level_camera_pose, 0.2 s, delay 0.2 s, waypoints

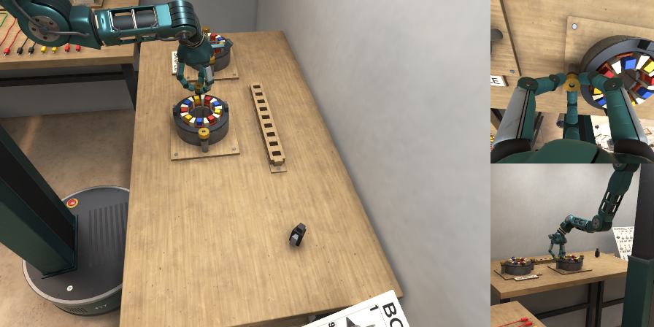R -111 580 747, 0 100 0, -24 0 -97, 22, tips 0 -19 151, 16 9 152, -17 10 151. Base. Camera 665, 4 78 62, 100 -5 0
R472645437500600500476500403022t500500500i500500500m500500500 B500500500

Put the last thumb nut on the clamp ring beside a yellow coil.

R472645437501600500434501425008t500514493i483490490m519490489
